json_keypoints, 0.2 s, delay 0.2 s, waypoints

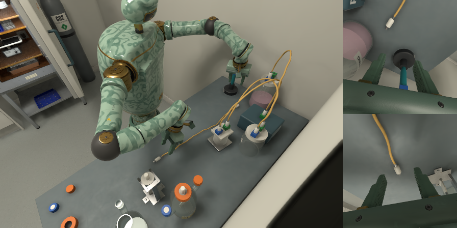R 315 -352 86, -23 -27 -93, 76 -65 0, 52. L 574 100 172, 5 21 -98, -98 22 -1, 52. Base. Camera 501 -733 772, -25 63 -74, 95 30 -6
{"right": {"points": [342.5, -318.9, 198.0, 287.3, -328.0, 85.9, 342.0, -375.2, 86.1]}, "left": {"points": [567.5, 75.0, 288.9, 538.6, 107.4, 171.4, 609.2, 91.8, 171.9]}, "base": [0.0, 0.0, 0.000]}

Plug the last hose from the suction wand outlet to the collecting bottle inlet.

{"right": {"points": [323.8, -311.4, 142.0, 245.5, -354.2, 54.0, 302.9, -398.1, 54.0]}, "left": {"points": [557.5, 10.3, 161.3, 572.8, 93.6, 68.9, 632.2, 52.4, 69.9]}, "base": [0.4, 0.2, 0.001]}
